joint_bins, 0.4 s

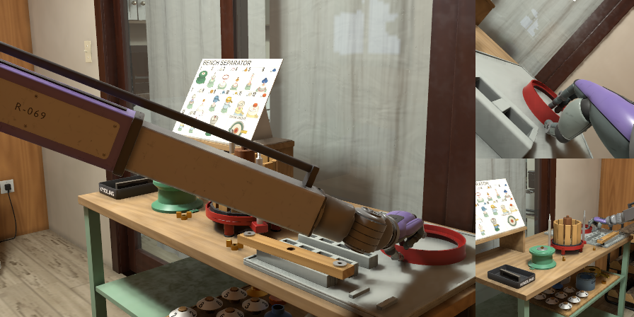R joints 27 66 307 91 -39 -108, 889 -264 37, 56 12 -82, 79 23 57, 22, tips 15 29 122, 23 66 123, 6 66 123, -9 31 78, -18 32 70. Torso joints 696. Base. Camera -13 -948 456, 56 80 -20, 82 -58 -2

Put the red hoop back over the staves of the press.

128 128 128 128 128 128 42 128 131 128 128 125 128 128 125 128 128 128 128 128 128 128 128 128 128 128
